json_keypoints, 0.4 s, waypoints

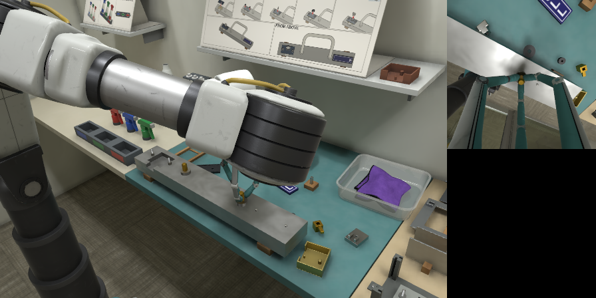R 395 -291 91, 0 0 -100, -8 -100 0, 10, tips 0 -11 198, 8 6 198, -11 5 199. Base. Camera -146 -763 672, 61 59 -52, 66 -75 -8
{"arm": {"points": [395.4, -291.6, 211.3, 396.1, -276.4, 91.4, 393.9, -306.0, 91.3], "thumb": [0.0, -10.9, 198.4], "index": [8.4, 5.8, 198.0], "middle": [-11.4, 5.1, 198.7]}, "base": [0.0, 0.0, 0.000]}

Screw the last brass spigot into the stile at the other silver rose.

{"arm": {"points": [394.2, -291.9, 212.1, 395.1, -275.2, 92.1, 392.3, -308.1, 92.0], "thumb": [0.0, -13.0, 198.9], "index": [10.3, 6.9, 198.5], "middle": [-12.8, 6.5, 198.9]}}
